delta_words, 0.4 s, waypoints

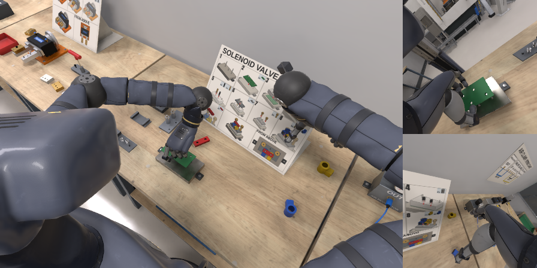R 275 547 401, 0 100 0, 100 0 7, 96, tips 15 -12 123, 21 106 124, 4 106 125, -13 107 122, -28 104 102. L -101 733 479, -4 100 3, 62 0 79, 31, tips 16 -15 108, 16 -78 109, 6 -45 64, -10 -43 56, -22 -42 51. Base. Camera 799, -2 79 61, 100 3 0

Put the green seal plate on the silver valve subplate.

R right 0 L down 5 close 15t500492498i501508498m500500500r500500501l500500500 B500500500
